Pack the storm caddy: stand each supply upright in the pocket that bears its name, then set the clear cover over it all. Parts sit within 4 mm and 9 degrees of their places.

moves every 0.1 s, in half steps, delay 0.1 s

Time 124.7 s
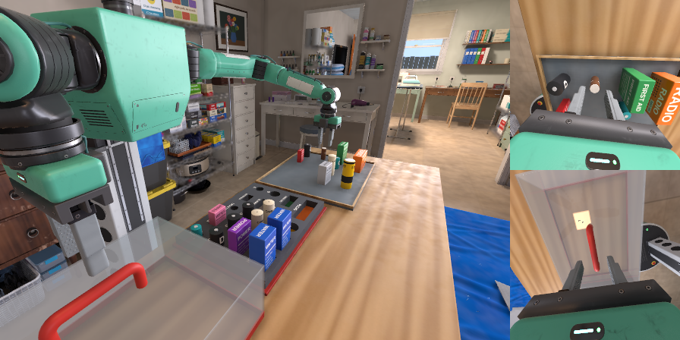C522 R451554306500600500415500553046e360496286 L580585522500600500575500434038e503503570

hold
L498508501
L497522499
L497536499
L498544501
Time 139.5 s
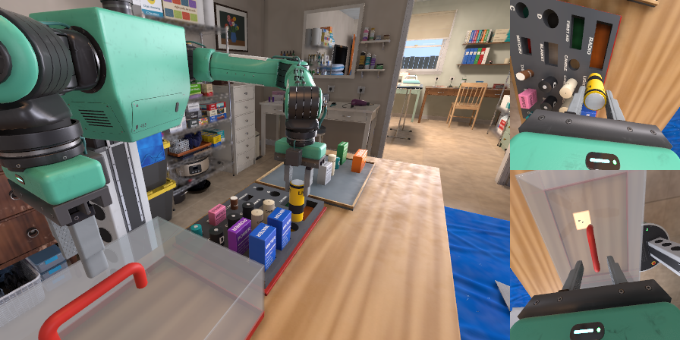C522 R451554305500600501415500553046e360496286 L524575385501600501585500447037e531509477

hold
L498500501
hold
hold
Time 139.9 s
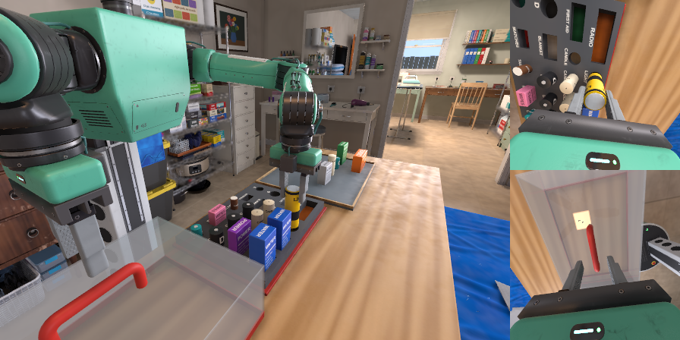C522 R451554306500600500415500553046e360496286 L523577383501600500584500446037e531510476

hold
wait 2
L497500503
L497504503
L499508503
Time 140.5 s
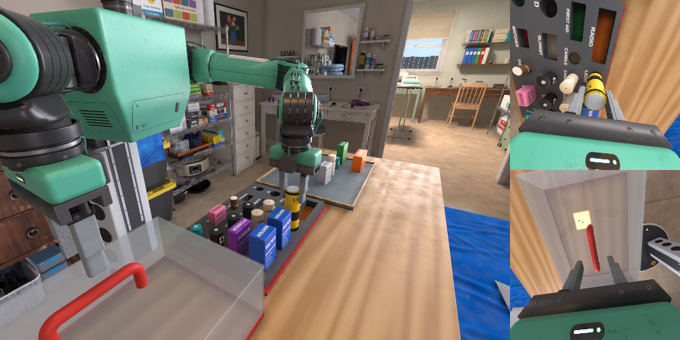C522 R451554305500600501415500553046e360496286 L522577383501600500584500446037e531510476

L499508503
L499508503
L499508503
L499508503
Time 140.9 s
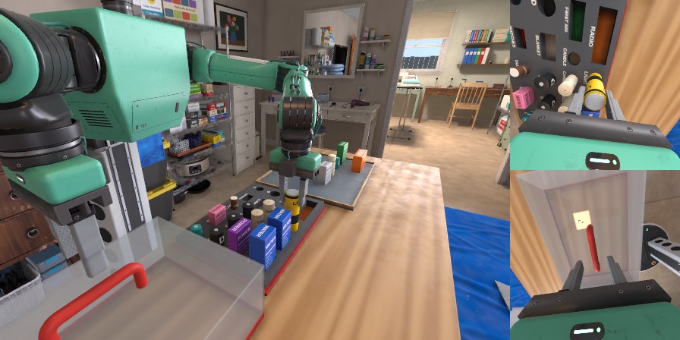C522 R451554305500600501415500553046e360496286 L523580383500600500584500446037e531512476

L499508503
L499508503
L499510503
L499510503
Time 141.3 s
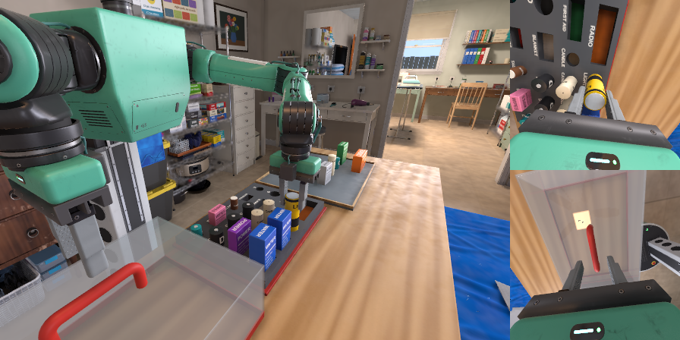C522 R451554305500600501415500553046e360496286 L523582383501600500584500446037e530513476

L497508503
L499506503
L499504503
hold
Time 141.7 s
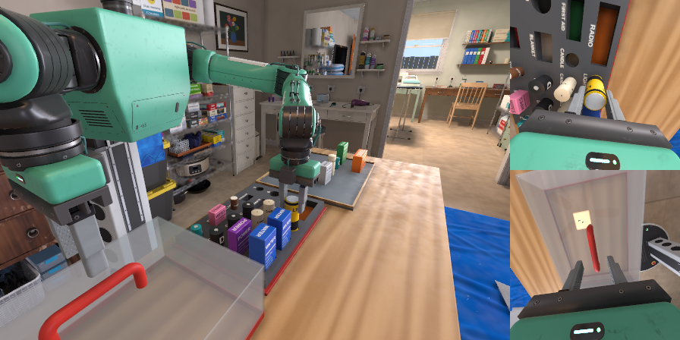C522 R451554306500600501415500553046e360496286 L523584383501600500584500446037e530514476

hold
L499498503
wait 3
L499498503500500500510
L499498503500500500508
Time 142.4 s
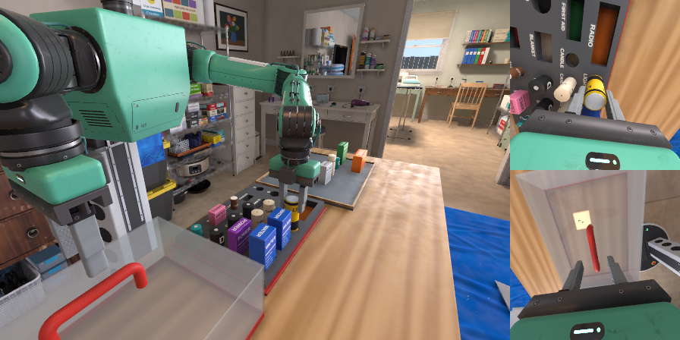C522 R451554306500600501415500553046e360496286 L523584383501600500584500446037e530514476

hold
hold
hold
hold
L498490501
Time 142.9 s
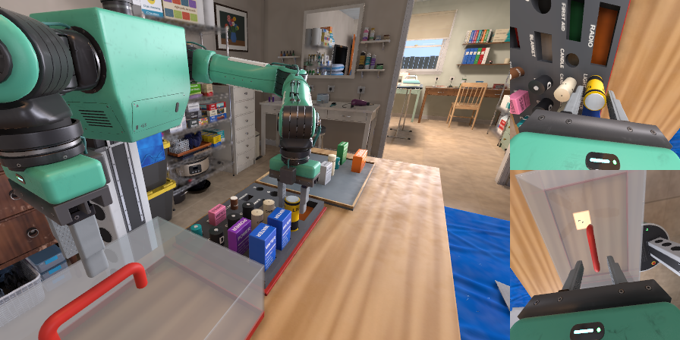C522 R451554306500600501415500553046e360496286 L523584383500600500584500446045e530514476

L500480504
L509468520
L518460540
L532466565
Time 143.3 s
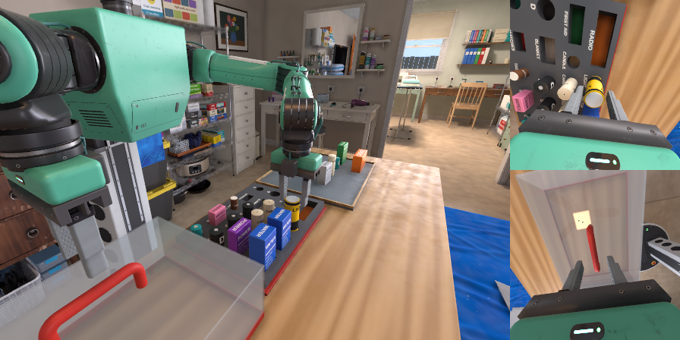C522 R451554305500600501415500553046e360496286 L525578387501600500584500446045e532511481

L543476584
L549484594500502500500e509484586
L549490594e504484586
L549492594e499490589
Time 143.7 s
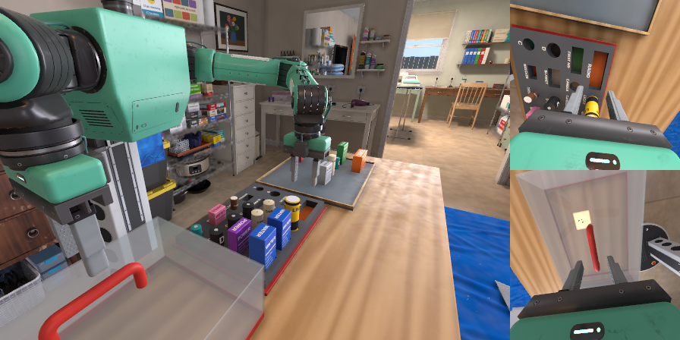C522 R451554306500600501415500553046e360496286 L536574407501600500584499445045e533507500

L547494593500502500500e494494584
L548496595e491490581
L550498596
L549498594500502500500
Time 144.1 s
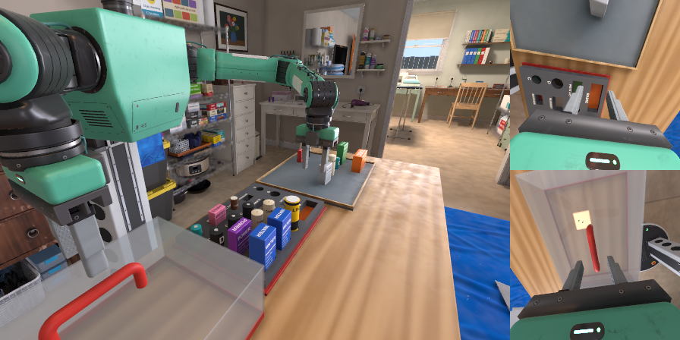C522 R451554306500600501415500553046e360496286 L547573427501600500583499444045e531506520

L548500595
L548500595
L549500594e478490563
L549500594502502499500
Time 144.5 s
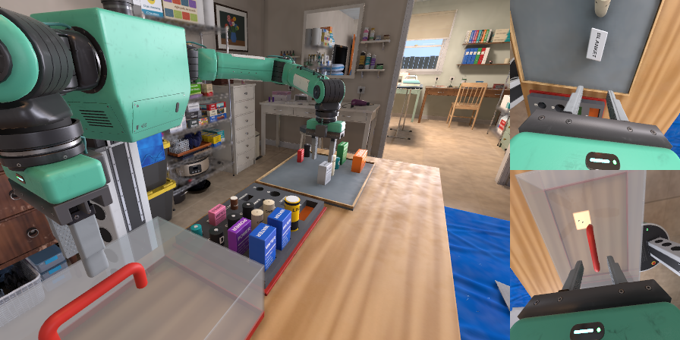C522 R451554306500600501415500553046e360496286 L558574447500600500583500444045e526505536

L549502594
L547506593500502500500
L547508593
L541510580
